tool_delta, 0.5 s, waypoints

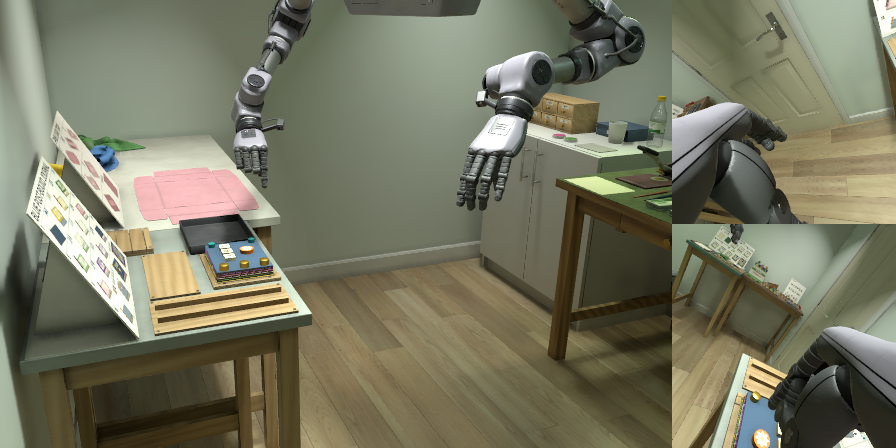R -175 420 1472, 11 94 -32, 13 -33 -93, 0, tips 22 44 80, 20 47 125, 5 44 75, -11 40 66, -27 37 60. L 258 329 1089, 0 100 0, 64 0 77, 96, tips 15 12 123, 26 -105 124, 5 -106 125, -16 -106 122, -40 -102 103. Base. Camera 595, 0 33 94, 100 0 0

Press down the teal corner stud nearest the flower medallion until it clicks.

R504504494500500500500t499500504i500504502m500500502r500500500l500500500 L499500500500500500500 B500500500
